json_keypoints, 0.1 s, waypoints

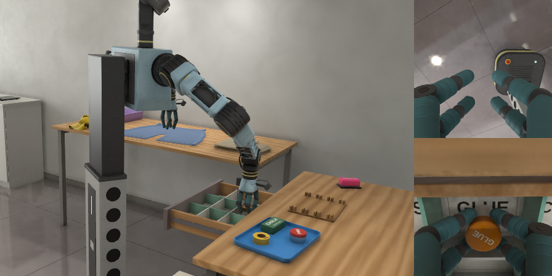R 370 -307 774, 0 0 -100, -86 -51 0, 14, tips 19 -14 130, 19 16 130, -19 17 130, -19 -16 130. L 326 345 991, 0 0 -100, 0 -100 0, 20, tips 19 18 131, 19 -18 131, -19 -18 131, -19 18 131. Base. Camera -588 -1591 1411, 50 84 -22, 87 -50 5
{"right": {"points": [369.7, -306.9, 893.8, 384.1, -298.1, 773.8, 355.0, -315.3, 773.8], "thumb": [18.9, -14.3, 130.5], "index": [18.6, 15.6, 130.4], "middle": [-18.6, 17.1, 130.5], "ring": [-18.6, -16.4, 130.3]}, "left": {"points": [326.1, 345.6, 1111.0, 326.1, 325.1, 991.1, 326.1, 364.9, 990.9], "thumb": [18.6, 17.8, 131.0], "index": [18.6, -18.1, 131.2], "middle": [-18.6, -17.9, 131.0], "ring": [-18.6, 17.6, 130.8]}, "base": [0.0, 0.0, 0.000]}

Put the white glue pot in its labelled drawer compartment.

{"right": {"points": [370.1, -307.1, 890.1, 378.4, -301.9, 770.1, 360.9, -312.2, 770.1], "thumb": [18.2, -6.4, 127.8], "index": [18.6, 3.3, 125.4], "middle": [-18.6, 3.4, 125.5], "ring": [-18.6, -3.7, 125.5]}, "left": {"points": [326.3, 345.2, 1110.8, 326.3, 324.2, 990.9, 326.3, 365.1, 990.7], "thumb": [18.6, 17.7, 131.1], "index": [18.6, -18.0, 131.4], "middle": [-18.6, -18.0, 131.0], "ring": [-18.6, 17.9, 131.1]}}
